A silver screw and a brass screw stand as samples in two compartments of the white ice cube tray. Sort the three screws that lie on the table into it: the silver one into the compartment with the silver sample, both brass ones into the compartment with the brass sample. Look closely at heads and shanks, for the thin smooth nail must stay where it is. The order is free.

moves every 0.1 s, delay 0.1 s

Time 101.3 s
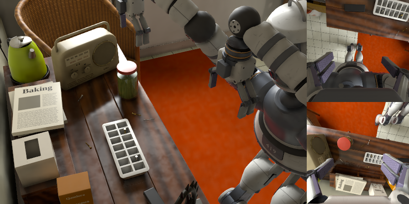C542 R482650499500600500552500414120e532622464 L549650417500600500448500586120e592619373

hold
R500501500
R499504499500499499500
R497508497501496496500
R495514496501494494500e494504502
R493520494502491492500e493505502
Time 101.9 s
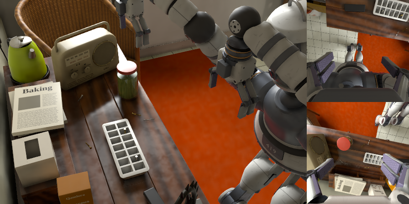C542 R482652498502600500553499415120e531623464 L549650417500600500448500586120e592619373

R492526492502488490500e492506502
R491530490502485488500e489509502
R490534488502483487500e487511502
R489537486502480487500e486513502
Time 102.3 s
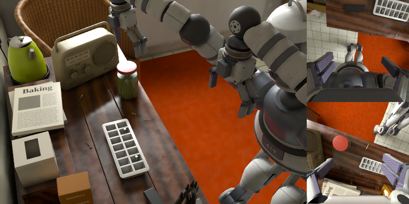C542 R479661495515599505565494425120e528625465 L549650417500600500448500586120e592619373

R488539483502477487500e486514502
R487539480501475487500e486515503
R486540477500473488500e485516503
R486540475499472490500e486516502
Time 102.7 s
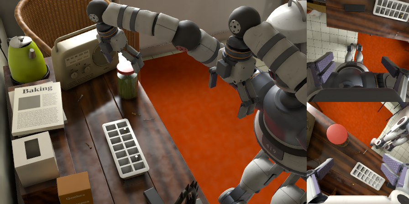C542 R474676489530594515583482447120e522631466 L549650417500600500448500586120e592619373

R485539472498471492500e487517501
R484536469496471494500e488517502
R483533466494471497500e489515503
R482530464492471499500e490515502
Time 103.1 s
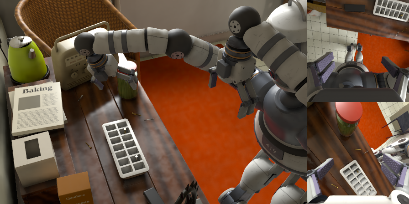C542 R469691478534590526594470482120e516638466 L549650417500600500448500586120e592619373

R482526463490473500500e489517503
R481521462489475502500e491516504
R481516463488477504500e492513505
R481511465488480506500e494511505
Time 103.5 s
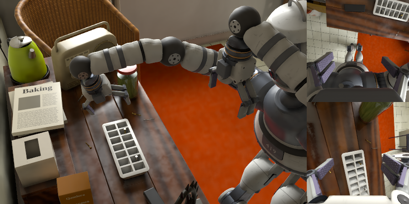C542 R462702464525593527592468521120e512646467 L549650417500600500448500586120e592619373

R482507468488482507500e494508505
R482503472488485507500e495508505
R482500475488488507500e496508506
R483498479489490507500e496507505
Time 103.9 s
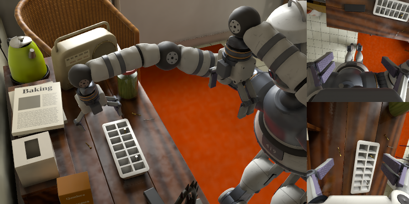C542 R455705452512598517585481548120e510650468 L549650417500600500448500586120e592619373

R485497483491492507500e497505507
R487496486492494506500e497505505
R489496490493496505500e498503505
R491497493495497504500e498503503
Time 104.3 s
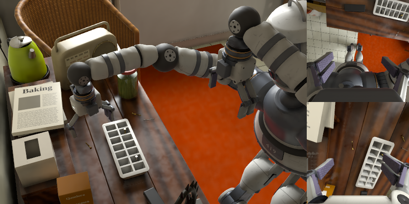C542 R449704444503600505580495560120e508653470 L549650417500600500448500586120e592619373

R494497495496498503500
R496499498
hold
hold
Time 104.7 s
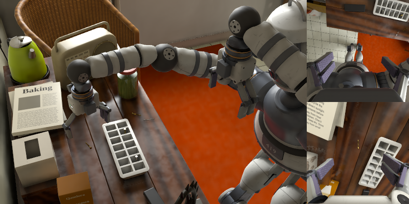C542 R446703442499600500578501562120e508654471 L549650417500600500448500586120e592619373

hold
R502502500500500500460
R504505501500500500460
R502511501500500500460
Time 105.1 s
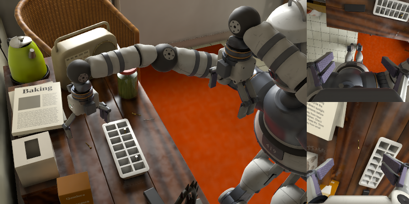C542 R446704442499600500578501562120e508654471 L549650417500600500448500586120e592619373

R499515500
R497519499
R498519499500500500460
R499520499500500500460
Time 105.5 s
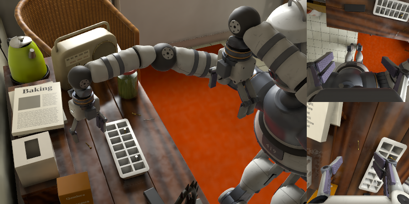C542 R446710442499600500578501562079e507654473 L549650417500600500448500586120e592619373

R500519500500500500460
R500518500500500500460
R500517500500500500460
R500514500500500500460
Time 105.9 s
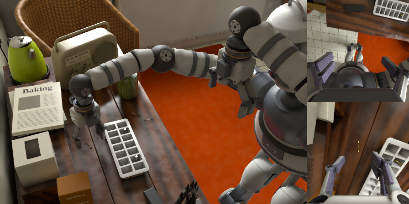C542 R446717442499600500578501562063e506657474 L549650417500600500448500586120e592619373

R500509500499500501471
R500504500
R500501500500500500500
hold
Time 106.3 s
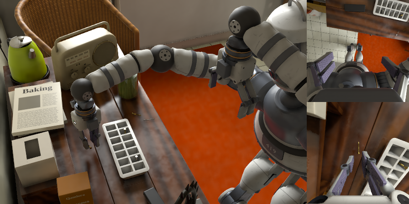C542 R446721442498600499578502562022e506658476 L549650417500600500448500586120e592619373

hold
hold
R500502501
R500506501
R501511502
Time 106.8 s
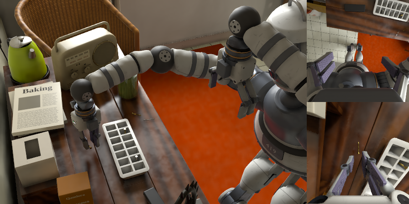C542 R446721442499600500578501562022e506658475 L549650417500600500448500586120e592619373

R501514502500499499500
R501515501
R500514500
R500510500
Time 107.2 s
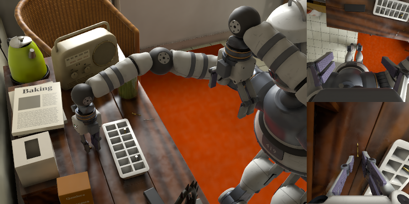C542 R446726443500600500578500563022e505660476 L549650417500600500448500586120e592619373

R500506501
R500506500
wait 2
R500504500500501500500
R499503500500501500485
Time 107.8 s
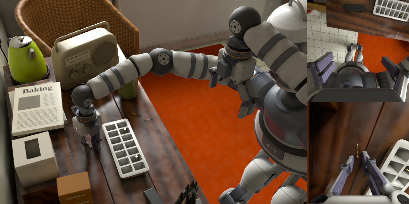C542 R447727443500600500578500563022e505661476 L549650417500600500448500586120e592619373

hold
hold
hold
R500501500
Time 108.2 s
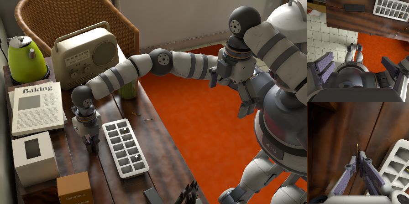C542 R446728443500600500578500562007e505661475 L549650417500600500448500586120e592619373

hold
R500501500500500500497
hold
hold
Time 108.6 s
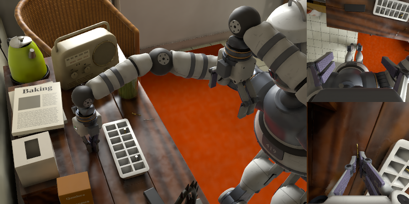C542 R446728443500600500578500562007e505661476 L549650417500600500448500586120e592619373

R501494501499502501500
R502484501499506503500e504487515
R507470504497515507500
R513463506495525510500
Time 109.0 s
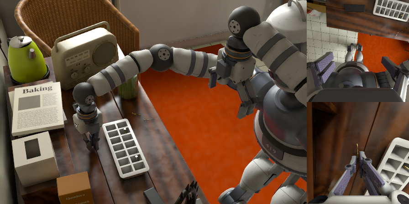C542 R447724443497600499582503558007e505658478 L549650417500600500448500586120e592619373

R519463509490535513500
R523470510487541513500
R525478511483545513500e528476555
R526484511480545513500e522500560
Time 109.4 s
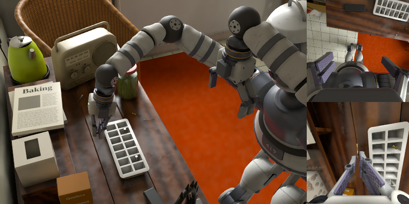C542 R454711447476597492596524512007e513643496 L549650417500600500448500586120e592619373

R525489510477543512500e515526564
R524492510474542511500e511541558
R523495511471541510500e511550551
R523498511469540509500e511555543
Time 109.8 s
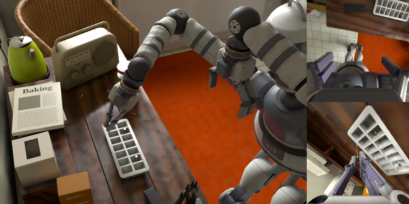C542 R464706451453586482580533449007e520649519 L549650417500600500448500586120e592619373

R521503511468536508500e512555534
R518507511470532507500e513546527
R514509509476524505500e513531519
R509508506484515503500e509518512
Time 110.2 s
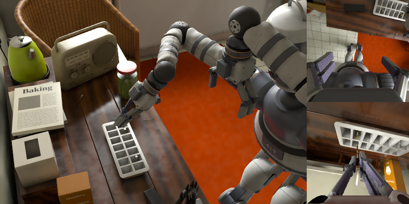C542 R473707455434571475544509411007e525669534 L549650417500600500448500586120e592619373

R504505503492507501500
hold
R500501500500500499500
hold
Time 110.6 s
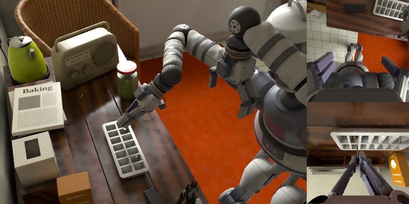C542 R474709456430566474535500406007e528674537 L549650417500600500448500586120e592619373

hold
R501502500
R501505500
R502510500
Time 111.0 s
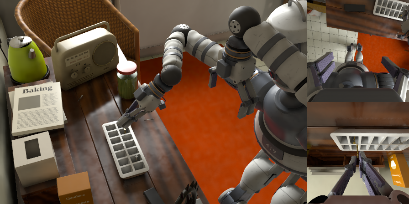C542 R474709456431567474535500406007e528674537 L549650417500600500448500586120e592619373

R502514501
R502515501
R501514501
R500511500
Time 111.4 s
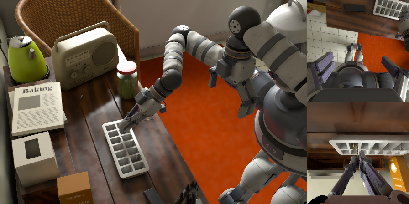C542 R475714456431567474535500406007e528675537 L549650417500600500448500586120e592619373

R500507500500500500515
R500503500
hold
R500501500
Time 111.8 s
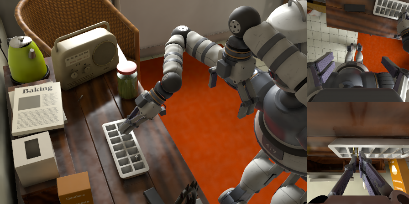C542 R475717456430567474535500406007e528675537 L549650417500600500448500586120e592619373

hold
hold
hold
hold
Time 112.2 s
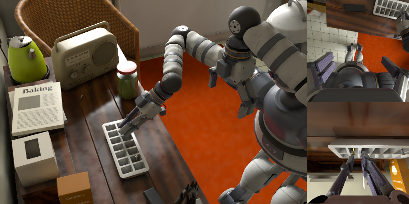C542 R475717456430567474535500406022e528675537 L549650417500600500448500586120e592619373

hold
R497494502501500500500
R493489506503499499500
R484482513507497497500
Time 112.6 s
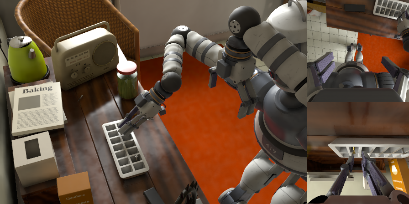C542 R474716456431567474535501406022e528675537 L549650417500600500448500586120e592619373

R476479520510494495500
R469479527513492494500
R465483533515490493500
R463488536517489492500
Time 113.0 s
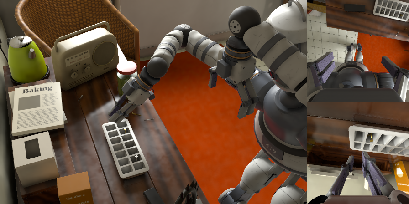C542 R465708465438575479544511411022e529674538 L549650417500600500448500586120e592619373

R463492538517488491500
R465495540517488491500e488491489
R465498543517487491500
R467502545517487490500
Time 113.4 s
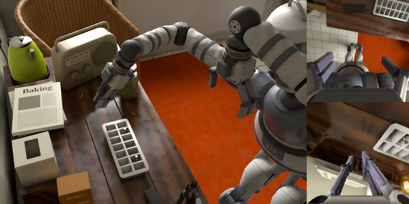C542 R450705480451586487560523423022e526670535 L549650417500600500448500586120e592619373

R469504545516487490500
R472507545516486490500
R474511546515486490500
R477517545514487490500
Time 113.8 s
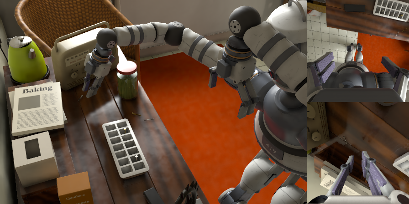C542 R438707497466594497577526442022e520665527 L549650417500600500448500586120e592619373

R479521542513488491500
R484525535511490493500
R489527527508492494500
R493523517
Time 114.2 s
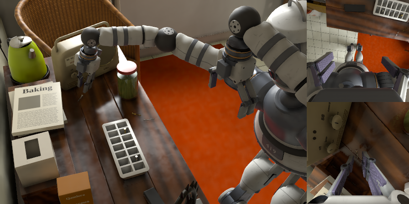C542 R431715512477597506588523458022e512664515 L549650417500600500448500586120e592619373

R495515508504498499500
R497507503
hold
hold
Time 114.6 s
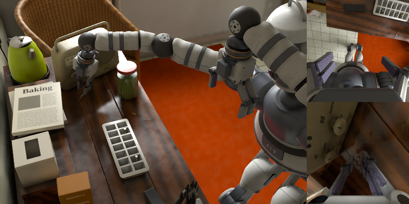C542 R430720515479597509590523462022e509667510 L549650417500600500448500586120e592619373

R500501500500500500500
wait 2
R500502500
R500504500
R499508500
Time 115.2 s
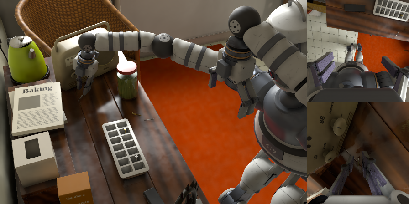C542 R430721515479597509590523462022e509668510 L549650417500600500448500586120e592619373

R499511501
R499513501
R499512501
R499510500
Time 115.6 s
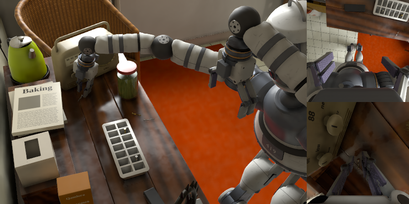C542 R429724515479597509590523462022e509669510 L549650417500600500448500586120e592619373

R500507500
hold
hold
R499504500
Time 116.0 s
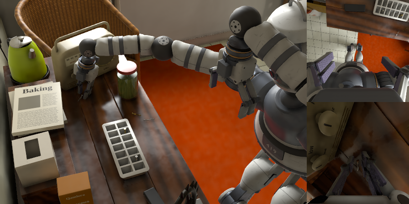C542 R429726515479597509590523462021e509670510 L549650417500600500448500586120e592619373

hold
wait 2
R498504499500500500487
hold
hold
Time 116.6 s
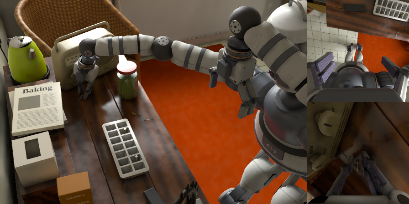C542 R429726515480597509590522462021e508670509 L549650417500600500448500586120e592619373

hold
hold
hold
hold
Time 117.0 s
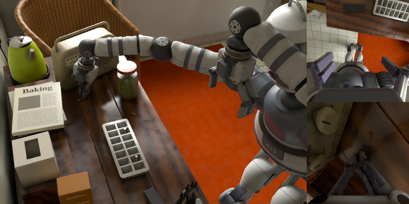C542 R429727515479597509590522462008e508671509 L549650417500600500448500586120e592619373

R500502501500500500497
hold
hold
R502501499500500499500
